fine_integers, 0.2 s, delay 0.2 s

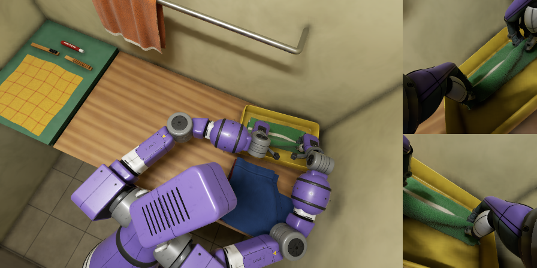R 730 -259 68, 8 3 -100, 94 32 8, 3, tips 15 40 124, 21 57 126, 4 58 126, -12 51 122. L 650 -90 69, 7 2 -100, -96 -25 -7, 3, tips 16 -40 125, 20 -58 126, 4 -58 125, -12 -51 122. Base. Camera 210 -58 987, 28 17 -94, 64 -77 5
72980,-25868,6823,17965,25156,1018,286,1518,3965,12401,2104,5736,12565,429,5767,12589,-1244,5117,12179,64985,-9015,6870,-24392,18784,-646,269,1566,-4035,12474,1970,-5811,12625,419,-5796,12498,-1233,-5110,12193,0,0,0

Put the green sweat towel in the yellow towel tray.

71475,-26592,5081,18173,25437,327,0,2021,7655,10374,1954,3469,11502,433,4475,11949,-1226,5021,12141,63501,-9659,5111,-24763,19072,-182,45,2011,-7916,10279,1970,-3223,11417,474,-4689,11989,-1228,-5073,12179,-12,0,0
